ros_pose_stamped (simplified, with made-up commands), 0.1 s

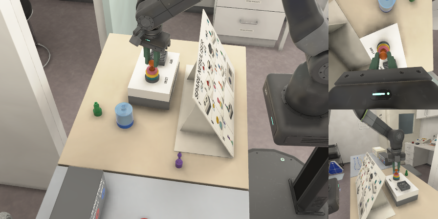R 569 -109 967, 0 0 -100, 91 -42 0, 22. Base. Camera 511 755 1737, 1 -65 -76, -100 -3 1
pose: {position: {x: 0.5688, y: -0.1094, z: 0.9669}, orientation: {x: -0.844, y: -0.537, z: 0.000, w: 0.001}}
gripper: {position: 0.0217}
base: {forward: 0.0000, left: 0.0000, turn_left: 0.000}

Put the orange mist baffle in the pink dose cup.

pose: {position: {x: 0.5699, y: -0.1097, z: 0.9511}, orientation: {x: -0.844, y: -0.537, z: -0.001, w: 0.000}}
gripper: {position: 0.0202}
base: {forward: -0.0001, left: 0.0000, turn_left: 0.000}
